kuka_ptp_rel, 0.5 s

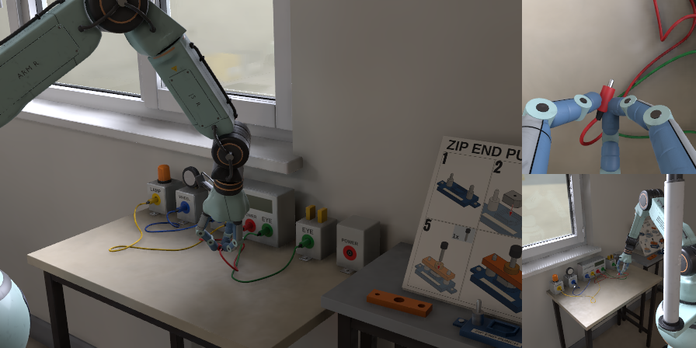R joints 17 44 99 37 34 -13, 505 -79 71, 11 28 -95, 83 -56 -7, 4, tips 0 -17 145, 4 4 145, -5 5 142. Torso joints 286. Base. Camera -389 -1087 653, 68 67 -30, 70 -72 -3

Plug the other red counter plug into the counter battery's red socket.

PTP_REL {A1 7.36, A2 6.13, A3 -11.28, A4 5.69, A5 -5.35, A6 19.26}
GRIP(31.6)
